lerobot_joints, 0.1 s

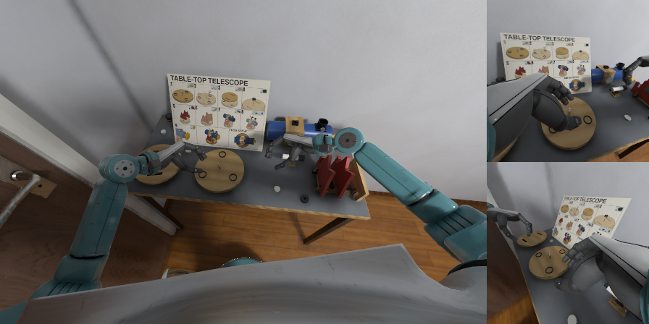R joints 21 44 -27 103 83 -51 12, 442 -152 174, -24 66 -71, 94 35 0, 37, tips 15 21 124, 24 73 125, 6 73 125. L joints 14 19 -13 108 53 -64 23, 462 91 173, -13 -70 -71, -98 18 0, 37, tips 15 -21 124, 24 -72 125, 7 -73 125. Torso joints 333. Base. Camera 130 -9 654, 55 -7 -83, -13 -99 0
{"right_j1.pos": 21.0, "right_j2.pos": 44.3, "right_j3.pos": -27.1, "right_j4.pos": 103.3, "right_j5.pos": 83.2, "right_j6.pos": -51.1, "right_j7.pos": 12.0, "right_grip.pos": 38, "right_thumb_x.pos": 15.2, "right_thumb_y.pos": 20.9, "right_thumb_z.pos": 124.1, "right_index_x.pos": 23.6, "right_index_y.pos": 72.5, "right_index_z.pos": 125.2, "right_middle_x.pos": 6.1, "right_middle_y.pos": 72.9, "right_middle_z.pos": 125.0, "left_j1.pos": 14.0, "left_j2.pos": 19.0, "left_j3.pos": -12.9, "left_j4.pos": 107.8, "left_j5.pos": 53.2, "left_j6.pos": -63.8, "left_j7.pos": 22.5, "left_grip.pos": 38, "left_thumb_x.pos": 15.3, "left_thumb_y.pos": -21.0, "left_thumb_z.pos": 124.3, "left_index_x.pos": 23.9, "left_index_y.pos": -72.5, "left_index_z.pos": 125.2, "left_middle_x.pos": 6.6, "left_middle_y.pos": -72.7, "left_middle_z.pos": 125.1, "t1.pos": 332.7, "forward.pos": 0.0, "left.pos": 0.0, "turn_left.pos": 0.0}

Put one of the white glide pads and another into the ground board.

{"right_j1.pos": 21.2, "right_j2.pos": 44.2, "right_j3.pos": -27.2, "right_j4.pos": 103.0, "right_j5.pos": 83.2, "right_j6.pos": -51.2, "right_j7.pos": 12.1, "right_grip.pos": 38, "right_thumb_x.pos": 15.3, "right_thumb_y.pos": 20.8, "right_thumb_z.pos": 124.1, "right_index_x.pos": 23.6, "right_index_y.pos": 71.8, "right_index_z.pos": 125.2, "right_middle_x.pos": 6.1, "right_middle_y.pos": 72.2, "right_middle_z.pos": 124.9, "left_j1.pos": 14.1, "left_j2.pos": 19.0, "left_j3.pos": -12.9, "left_j4.pos": 107.6, "left_j5.pos": 53.3, "left_j6.pos": -63.8, "left_j7.pos": 22.5, "left_grip.pos": 38, "left_thumb_x.pos": 15.3, "left_thumb_y.pos": -20.5, "left_thumb_z.pos": 124.2, "left_index_x.pos": 23.9, "left_index_y.pos": -71.7, "left_index_z.pos": 125.2, "left_middle_x.pos": 6.7, "left_middle_y.pos": -72.0, "left_middle_z.pos": 124.9, "t1.pos": 332.7, "forward.pos": 1.6, "left.pos": 1.5, "turn_left.pos": -0.7}
